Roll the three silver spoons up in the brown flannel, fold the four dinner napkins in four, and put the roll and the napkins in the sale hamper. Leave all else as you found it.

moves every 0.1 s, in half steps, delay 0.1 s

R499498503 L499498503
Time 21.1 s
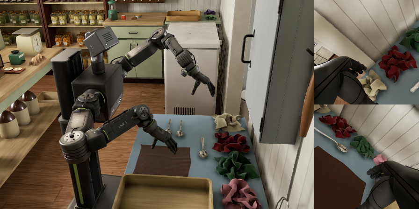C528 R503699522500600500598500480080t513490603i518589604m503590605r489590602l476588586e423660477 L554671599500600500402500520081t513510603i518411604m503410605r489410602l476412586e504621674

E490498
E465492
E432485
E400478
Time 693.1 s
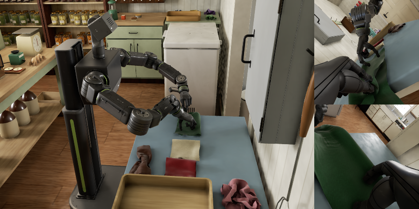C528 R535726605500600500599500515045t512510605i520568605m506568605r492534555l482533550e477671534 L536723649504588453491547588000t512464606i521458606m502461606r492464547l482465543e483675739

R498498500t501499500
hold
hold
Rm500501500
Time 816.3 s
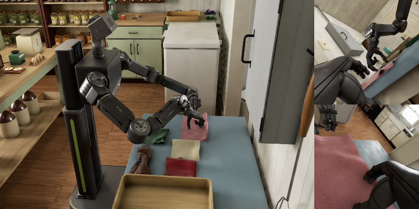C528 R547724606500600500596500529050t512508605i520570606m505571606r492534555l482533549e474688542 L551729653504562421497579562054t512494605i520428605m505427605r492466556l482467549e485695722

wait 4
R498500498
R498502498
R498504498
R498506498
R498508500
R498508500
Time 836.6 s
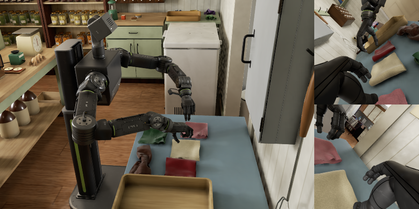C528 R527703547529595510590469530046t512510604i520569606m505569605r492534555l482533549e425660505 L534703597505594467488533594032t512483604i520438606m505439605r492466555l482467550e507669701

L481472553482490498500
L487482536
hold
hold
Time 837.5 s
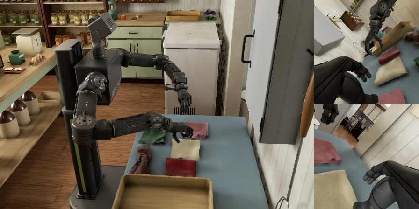C528 R526703547529595510590469530046t512510604i520569606m505569605r492534555l482533549e425660505 L531699605508591458483542589034t512484604i520438606m506437605r492466555l482467550e502670715

R453498480497508508500t500499500m500501500 L495488598498480500500
R444498475497508510500 L493484616496476499500
R438498472498510512500t500498500i500501500 L491482628496472499500
R434500470496510515500t500499500m500501500 L490482636496470499500e414476612
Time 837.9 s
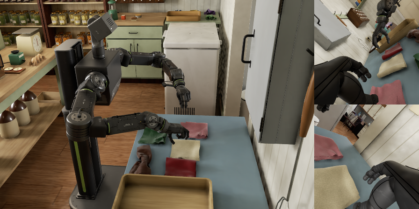C528 R520703544526596508592473527048t512509604i520569606m505570605r492534555l482533549e420655505 L531697617512590458475544586034t512484604i520438606m505437605r492466555l482467550e496669726

R431500469496512515500t500499500i500502500m500501500 L488482641496468499500
R434500470496510515500 L488484641496468499500
R434500472496510513500t500499500m500501500 L488484637498468498500
R439500478498510512500m500501500 L487484629498468498500
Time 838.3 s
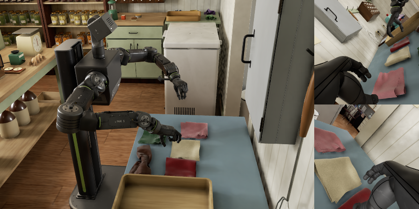C528 R510703539519598505596480522050t512508604i520571606m505571605r492534555l482533549e412646505 L530695638520589458462546580034t512484604i520438606m505437605r492466555l482467550e482666743

R441502480498510512500t500498500i500501500m500501500 L486486621498468500500
R443504483498510512500m500501500 L483486617498468500500
R443508483497508510500m500501500 L481486617498466500500
R444510485499508510500m500501500e468468514 L479486618500464498500
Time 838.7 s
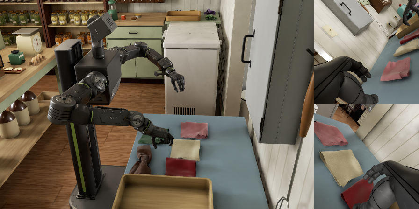C528 R501703535513599502598487517052t512507604i520572606m505572605r492534555l482533549e406638507 L528692657527588461449547572034t512484604i520438606m505437605r492466555l482467550e466660755

R444512487499508510500i500501500m500501500 L477488618500464498500
R444514487499508510500m500501500 L475488618500464498500
R444516489499508510500t500499500m500501500 L475488614498464498500
R448516489499508510500 L476488608498464498500
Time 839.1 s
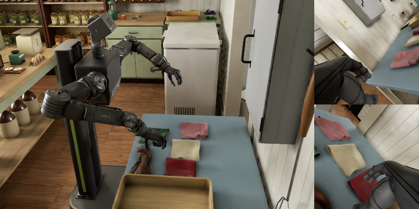C528 R492705533508600501599492513054t512506604i520573606m505573605r492534555l482533549e401633509 L526690676535587467437548560034t512484604i520438606m505437605r492466555l482467550e449651761

R450516490497508510500t500498500i500501500m500501500 L477488602498466498500
R457516492499508508500 L478490592500470498500
R461516493499506508500i500502500m500501500 L480492581500472500500
R467512494499506506500 L483494567500476500500
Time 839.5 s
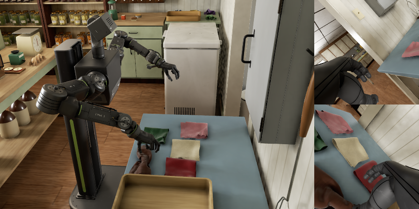C528 R485708532503600500600497509056t512505604i520573606m505574605r492534555l482533549e397629511 L523689692542587472427550547034t512484604i520438606m505437605r492466555l482467550e433643762

R475510497 L486494550500482500500
R484506498 L490496532500488500500
hold
hold
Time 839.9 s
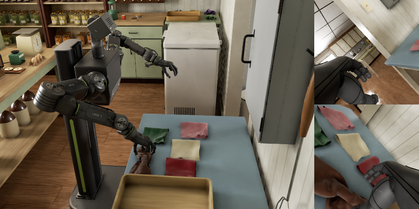C528 R480710531501600500600499506057t512504604i520575606m505574605r492534555l482533549e395627512 L520688701544587477423550539034t512484604i520438606m505437605r492466555l482467550e425641762

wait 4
R500500500 L500500500
hold
R500500498
L500500500
hold
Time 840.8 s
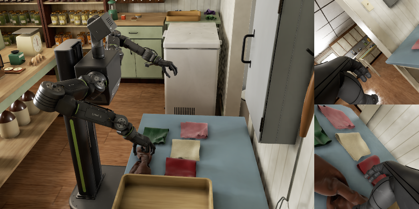C528 R480710531500600500600500506057t512504604i520575606m505574605r492534555l482533549e395627512 L520688702545587478422550538034t512484604i520438606m505437605r492466555l482467550e424641762

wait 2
R500504500t501502500i500501500m500499500
R500510500t501507500i500499500m500497500r500500499
R500518500t500501500i500500499m500499500r500499500l501499501
R498524500500498500500t500502500m500499500
